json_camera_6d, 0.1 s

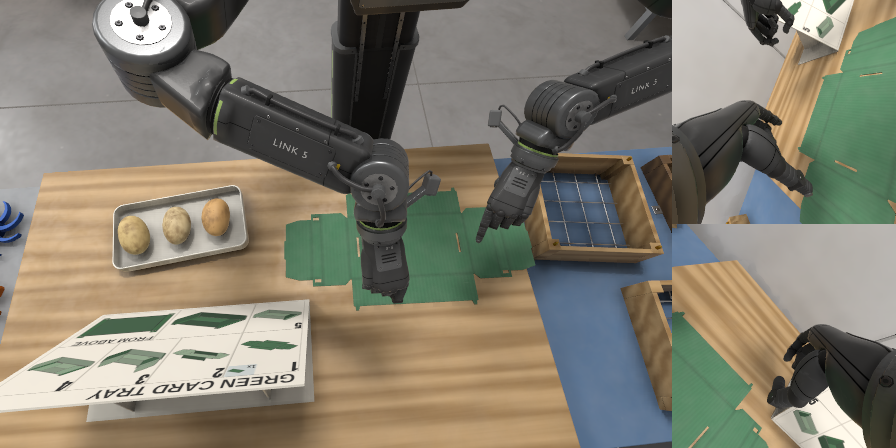R 78 82 558, -5 30 95, 22 93 -28, 14, tips 13 19 90, 15 55 90, 5 37 62, -8 34 55, -18 33 49. L 274 -13 623, 9 45 89, 51 -79 35, 60, tips 13 11 103, 13 -88 104, 5 -36 63, -8 -34 56, -18 -33 50. Base. Camera 745, 2 -37 -93
{"right": {"position": [0.078, 0.082, 0.558], "rotation": [0.974, -0.196, 0.113, 0.221, 0.933, -0.283], "gripper": 0.014, "thumb": [0.013, 0.019, 0.090], "index": [0.015, 0.055, 0.090], "middle": [0.005, 0.037, 0.062], "ring": [-0.008, 0.034, 0.055], "little": [-0.018, 0.033, 0.049]}, "left": {"position": [0.274, -0.013, 0.623], "rotation": [-0.857, -0.420, 0.300, 0.508, -0.787, 0.351], "gripper": 0.060, "thumb": [0.013, 0.011, 0.103], "index": [0.013, -0.088, 0.104], "middle": [0.005, -0.036, 0.063], "ring": [-0.008, -0.034, 0.056], "little": [-0.018, -0.033, 0.050]}, "base": [0.000, 0.000, 0.000]}

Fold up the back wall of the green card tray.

{"right": {"position": [0.104, 0.101, 0.598], "rotation": [0.961, -0.246, 0.128, 0.270, 0.933, -0.238], "gripper": 0.016, "thumb": [0.014, 0.019, 0.090], "index": [0.014, 0.059, 0.091], "middle": [0.005, 0.037, 0.063], "ring": [-0.008, 0.034, 0.056], "little": [-0.017, 0.033, 0.050]}, "left": {"position": [0.256, -0.008, 0.650], "rotation": [-0.729, -0.555, 0.402, 0.677, -0.671, 0.302], "gripper": 0.060, "thumb": [0.013, 0.010, 0.103], "index": [0.013, -0.089, 0.104], "middle": [0.005, -0.036, 0.063], "ring": [-0.009, -0.034, 0.056], "little": [-0.018, -0.033, 0.050]}, "base": [0.000, 0.000, 0.000]}
